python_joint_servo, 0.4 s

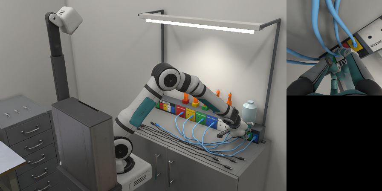R joints 26 33 99 63 22 -84, 725 -233 45, 67 4 -74, 74 4 67, 39, tips 0 28 100, 14 -2 147, 16 22 108, -16 22 108, -11 -6 145. Torso joints 528. Base. Camera -586 -857 875, 63 67 -39, 72 -70 -3
arm.servo_j([0.457, 0.578, 1.719, 1.107, 0.384, -1.473])
arm.gripper.move(0.039)
arm.move_thumb(0.000, 0.028, 0.100)
arm.move_index(0.014, -0.002, 0.147)
arm.move_middle(0.016, 0.022, 0.108)
arm.move_ring(-0.016, 0.022, 0.108)
arm.move_little(-0.011, -0.006, 0.145)
torso.move(0.528)
base.move(0.000, 0.000, 0.000)

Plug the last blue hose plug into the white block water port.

arm.servo_j([0.446, 0.590, 1.674, 0.886, 0.411, -1.256])
arm.move_index(0.014, -0.004, 0.147)
arm.move_middle(0.016, 0.022, 0.109)
arm.move_little(-0.013, -0.005, 0.146)
